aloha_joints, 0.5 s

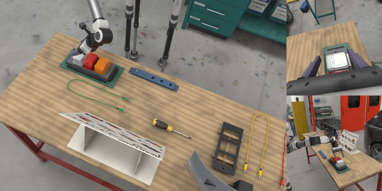R joints 68 110 -105 106 -105 103 136, 675 -301 135, -15 -69 -71, -98 20 1, 81. Torso joints 671. Base. Camera 1458 122 1106, -52 -4 -86, -20 98 8
[1.182, 1.915, -1.840, 1.848, -1.837, 1.804, 2.371, 0.74, 0.671, 0.000, 0.000, 0.000]

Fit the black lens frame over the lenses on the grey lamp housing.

[1.191, 1.941, -1.813, 1.846, -1.814, 1.816, 2.351, 0.74, 0.671, 0.000, 0.000, 0.000]
